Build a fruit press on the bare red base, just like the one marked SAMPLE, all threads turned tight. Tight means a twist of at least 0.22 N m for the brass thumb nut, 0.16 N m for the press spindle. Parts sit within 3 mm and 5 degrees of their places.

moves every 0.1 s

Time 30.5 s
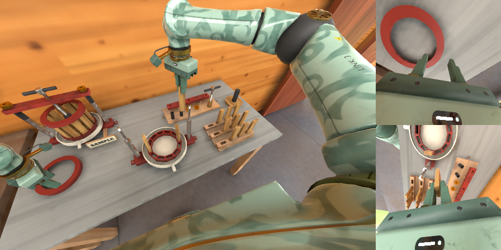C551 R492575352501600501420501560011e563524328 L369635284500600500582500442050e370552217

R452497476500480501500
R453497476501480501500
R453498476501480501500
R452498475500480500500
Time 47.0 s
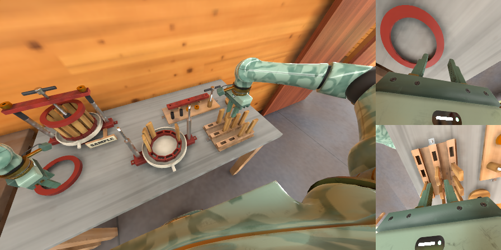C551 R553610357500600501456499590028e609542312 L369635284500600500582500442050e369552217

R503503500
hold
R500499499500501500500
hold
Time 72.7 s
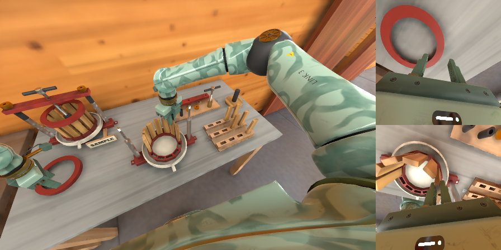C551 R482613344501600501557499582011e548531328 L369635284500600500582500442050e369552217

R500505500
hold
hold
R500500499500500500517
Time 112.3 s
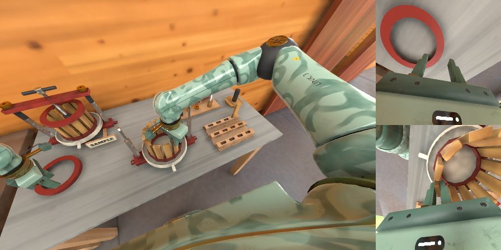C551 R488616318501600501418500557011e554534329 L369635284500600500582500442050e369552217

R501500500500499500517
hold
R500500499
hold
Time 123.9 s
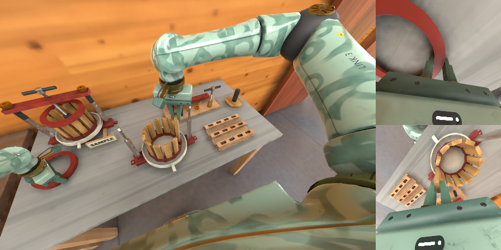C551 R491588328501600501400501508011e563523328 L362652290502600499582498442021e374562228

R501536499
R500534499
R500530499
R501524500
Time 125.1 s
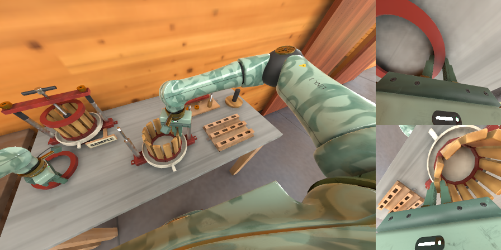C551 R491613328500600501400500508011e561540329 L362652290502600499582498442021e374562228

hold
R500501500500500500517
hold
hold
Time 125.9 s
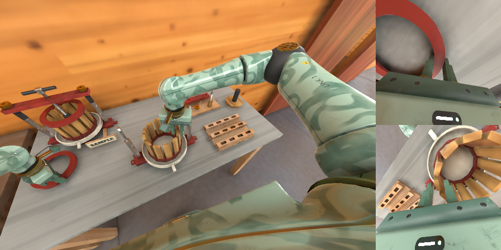C551 R491609327501600501400500508028e561538329 L362648290502600499582497442022e374561227

R504459500500504500500 L510459499502500502500
R511458500500511500500 L516450498
R520468501499522500500 L520447497
R526478503499530500500 L522447497
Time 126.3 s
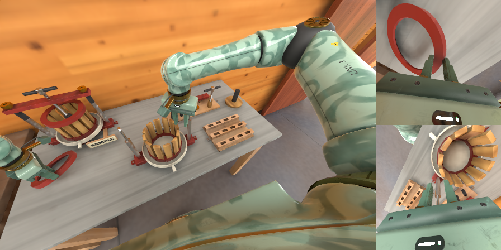C551 R496595329500600501405500530028e566526328 L369629289501600500582499442014e370553221

R529483504500533500500 L524447497
R529486504500533499500 L524451496
R521490503499525499500 L518464496
R510496502499513499500 L509483498
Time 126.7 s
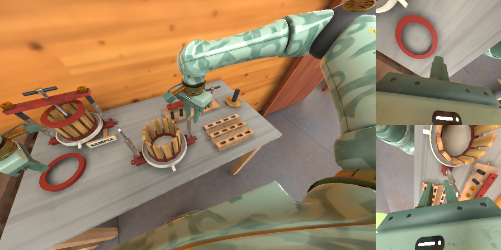C551 R506590330501600501425500566028e576520326 L377611288500600501582500442000e368546216

L502496499
R499500500500500500500
hold
hold
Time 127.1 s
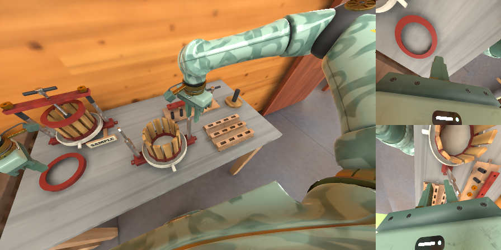C551 R506590330501600501425500567028e577519325 L377611288500600500582500442000e368546216

R505498501500505500500 L499509500500500500540
R510496502500512500500 L496521500500500500540
R515493503500518500500 L495533500500500500540
R518491504500522500500 L494540500500500500520
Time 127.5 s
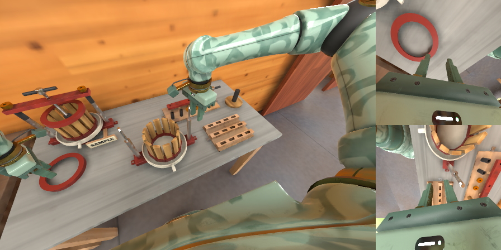C551 R511588331501600501440500580028e580518324 L376621288501600500582499442050e369549217

R522491505500527500500 L493543499
R524490506500529500500 L493539499
R525490506500530499500 L495531500501500501500
R525490506500529499500 L497521500
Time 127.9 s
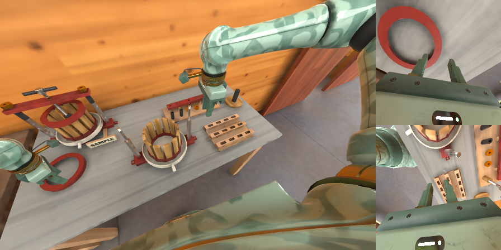C551 R521584334501600501479499598028e589514320 L373637288501600500582499442050e370555220

R525490506500530500500 L499511500
R525490506499530500500
R525490506499529499500e516490487 L500499500
R525489506500529499500e517491486
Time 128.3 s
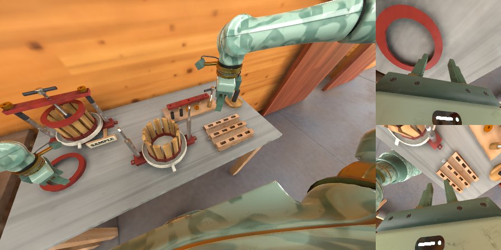C551 R531580337501600501522499598028e598511314 L373638288500600500582500442050e371556221

R524489505500529499500e519501488
R524490506500529500500
R522492506500526500500
R519492505500523499500e513505492
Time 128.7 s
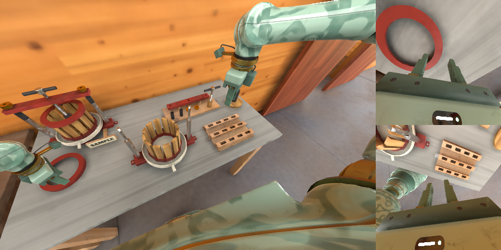C551 R541576340501600501559499581028e605511309 L373638288500600500582500442050e371556221

R515494503500517499500
R510496502500512500500
R505498501500506500500
hold
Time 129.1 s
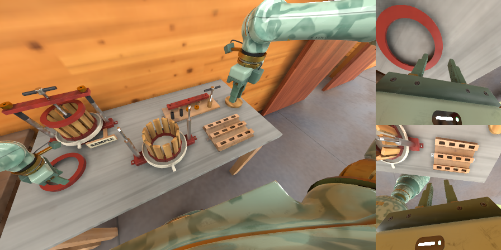C551 R544574341501600501570499571028e609513307 L373638288500600500582500442050e371556221

hold
hold
L500508500
L500518500
L500525500
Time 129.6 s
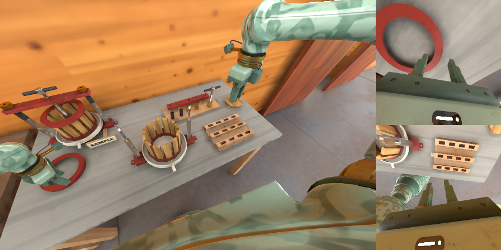C551 R544574341501600501570499571028e608513307 L373642288500600500582500442050e371558222

L500526499
L500523499
L500517500
L500509500
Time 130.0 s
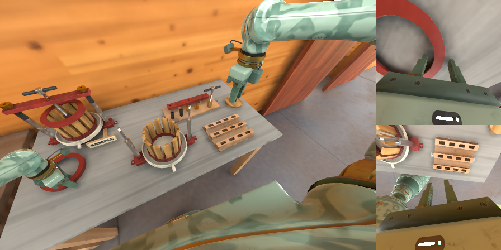C551 R544574341501600501570499571028e609513307 L373651288501600500582500442050e373562224

hold
hold
L500499499500500500460
L500500500500500500460
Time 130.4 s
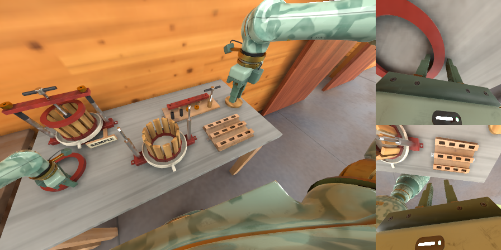C551 R544574341501600501570499571028e609513307 L373652288500600500582500442024e373563224

L500500500500500500461
hold
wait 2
L501490500
L501481500
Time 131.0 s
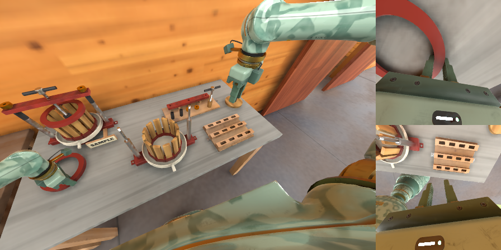C551 R544574341501600501570499571028e609513307 L373651288501600500582499442022e373562224

R501499499 L499476501
L499476501
L499483501
hold
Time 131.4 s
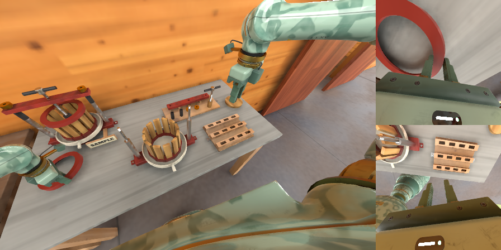C551 R545574341501600501570499571028e609512307 L373643288502600499582498442025e372559222

hold
L501497499499500498500
L503496498497500495500
L504496498496500493500e501498509
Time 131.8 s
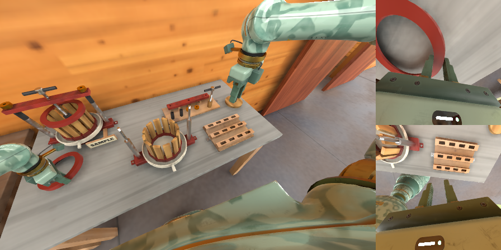C551 R545574341501600501570499571028e609513307 L373643288506600497582493442024e372559223

L504496498495500492500
L504495498494500492500
L504494497494499492500
L506491497494498491500
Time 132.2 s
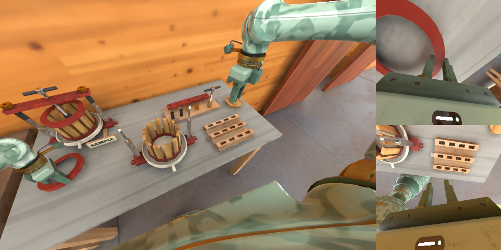C551 R545574341501600501570499571028e609513307 L375642287518598488580478444022e373559227

L508488496494497491500
L510487496494496491500
L511486496494496491500
L512486496495495492500
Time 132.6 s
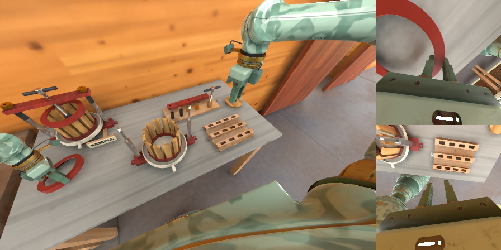C551 R544574341501600501570499571028e609513307 L378637286531593481579464451021e373558230

L513487496495494492500
L512488496496493492500
L513489496497493493500
L513489496497492493500
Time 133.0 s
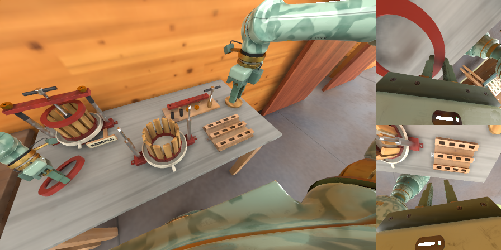C551 R544574341501600501570499571028e609513307 L384633284543588479579453461021e373557229

L513488497497492493500
L512488497497492493500
L512488497497493494500
L513488497498493494500
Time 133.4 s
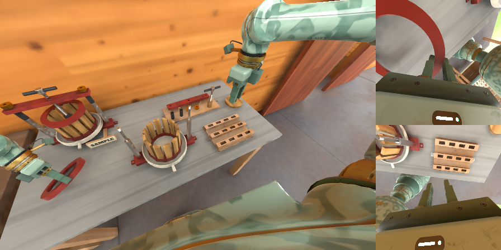C551 R544574341501600501570499571028e609513307 L389628283554582481578443472021e372556226

L513487497499492494500
L512486497499492495500
L512486498499492496500
L512485498500492496500
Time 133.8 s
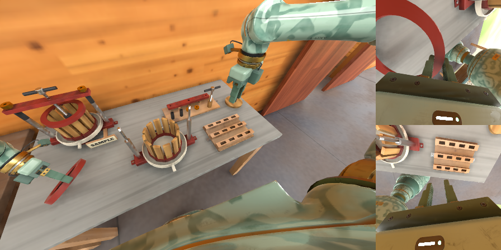C551 R545574341501600501570499571028e609513307 L395623282562577486575436483022e371555222

L512485497500492495500
L512486497499492495500
L512487498499492495500
L510488498499494497500
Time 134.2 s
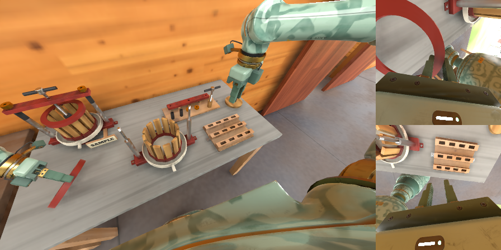C551 R545574341501600501570499571028e609513307 L400618281570571493571430493022e370553217

L508490498500496498500
L504494499500497499500
hold
hold
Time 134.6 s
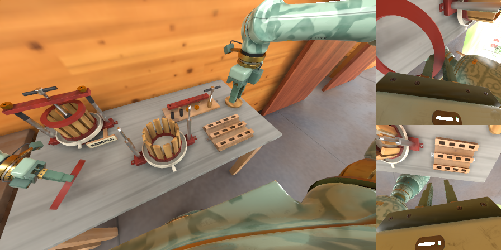C551 R544574341501600501570499571028e609513307 L402616280572569496569427497022e369552215

L508493497
L518486494500499501500
L527480491500497501500
L532476489501496501500
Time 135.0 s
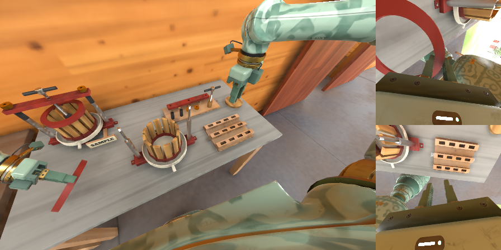C551 R545574341501600501570499571028e609513307 L409612278572569497569428499022e369550211

L535475489501496501500
L536474489500496501500
L538474489500497500500
L538473491500497500500
